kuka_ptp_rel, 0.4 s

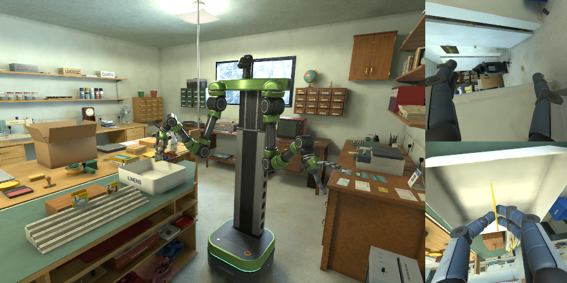R joints 18 16 127 -28 -110 -120, 516 -387 185, 34 10 -94, -4 100 9, 0, tips 0 -8 144, 12 7 146, -12 7 146. L joints 56 0 133 0 -101 -1, 369 637 196, 55 78 -31, -18 -25 -95, 126, tips 0 75 145, 12 -74 147, -12 -74 147. Torso joints 612. Base. Camera 1475 771 587, -79 -58 -22, -59 80 1

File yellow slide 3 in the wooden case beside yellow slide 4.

R: PTP_REL {A1 13.91, A2 -6.50, A3 9.03, A4 8.94, A5 1.32, A6 -8.25}
